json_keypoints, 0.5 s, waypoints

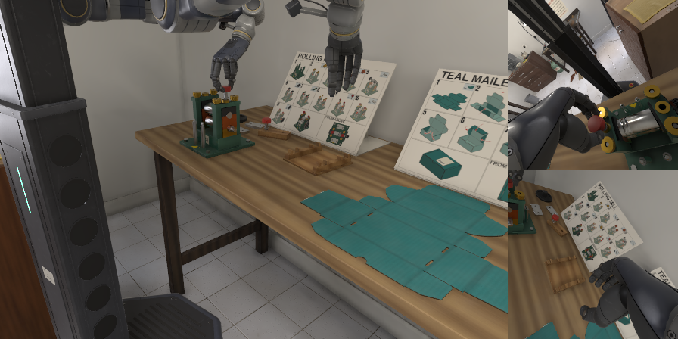R 375 -374 247, 0 0 -100, 94 35 0, 44, tips 15 17 124, 22 76 126, 4 76 126, -13 76 121, -27 78 109. L 410 -15 203, 0 -1 -100, 100 -6 0, 25, tips 15 -27 124, 24 -67 125, 6 -67 126, -10 -42 56, -22 -42 51. Base. Camera -405 -717 411, 74 54 -41, 59 -81 0
{"right": {"points": [374.9, -373.7, 366.8, 345.2, -385.0, 246.8, 404.8, -362.7, 246.9], "thumb": [15.0, 17.5, 124.2], "index": [21.5, 76.0, 125.7], "middle": [4.1, 76.1, 125.7], "ring": [-12.7, 76.3, 121.2], "little": [-27.4, 78.3, 109.0]}, "left": {"points": [409.8, -14.4, 322.6, 431.9, -16.6, 202.5, 387.4, -13.7, 202.6], "thumb": [15.0, -27.3, 124.4], "index": [23.7, -66.7, 125.1], "middle": [6.5, -67.2, 125.5], "ring": [-10.0, -42.4, 56.2], "little": [-21.7, -41.8, 51.2]}, "base": [0.0, 0.0, 0.000]}

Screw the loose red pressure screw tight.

{"right": {"points": [374.8, -374.3, 366.7, 345.2, -385.5, 246.7, 404.7, -363.3, 246.7], "thumb": [15.2, 17.3, 124.2], "index": [21.5, 76.7, 125.6], "middle": [4.2, 76.2, 125.7], "little": [-27.4, 78.4, 109.0]}, "left": {"points": [408.7, -16.8, 321.8, 433.0, -1.1, 201.9, 384.7, -31.9, 201.8], "thumb": [14.9, -20.1, 124.8], "index": [23.9, -72.4, 125.3], "middle": [6.5, -72.4, 125.7], "ring": [-10.0, -41.4, 58.2], "little": [-21.1, -41.0, 51.9]}}
